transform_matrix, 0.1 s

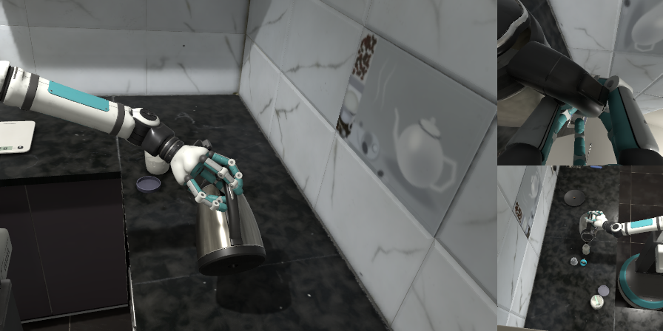R -73 -627 281, -59 -71 -38, -75 31 58, 38, tips 0 -5 142, 26 -14 145, 16 21 153, -30 39 148, -10 0 146. Camera -779 -377 854, 78 -31 -55, -29 -95 12
matrix: 0.296 -0.753 -0.588 -0.073 -0.629 0.309 -0.713 -0.627 0.719 0.581 -0.382 0.281; gripper: 0.038; thumb: 0.000 -0.005 0.142; index: 0.026 -0.014 0.145; middle: 0.016 0.021 0.153; ring: -0.030 0.039 0.148; little: -0.010 0.000 0.146

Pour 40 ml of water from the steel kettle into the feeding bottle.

matrix: 0.300 -0.750 -0.589 -0.073 -0.626 0.311 -0.715 -0.628 0.719 0.584 -0.377 0.284; gripper: 0.036; thumb: 0.000 0.007 0.133; index: 0.026 -0.014 0.144; middle: 0.012 0.017 0.151; ring: -0.031 0.039 0.147; little: 0.002 0.000 0.140
